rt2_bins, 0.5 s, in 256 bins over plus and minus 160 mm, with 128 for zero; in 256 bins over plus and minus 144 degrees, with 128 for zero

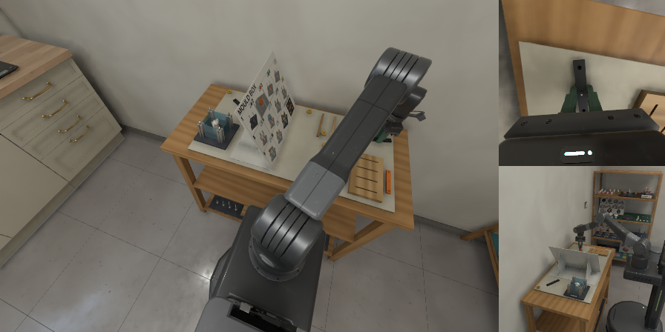R 701 -299 26, 0 1 -100, -97 -25 0, 19. Base. Camera -100 24 729, 53 20 -82, 35 -94 0

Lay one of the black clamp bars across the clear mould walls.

0 125 134 159 128 128 127 255 128 128 128
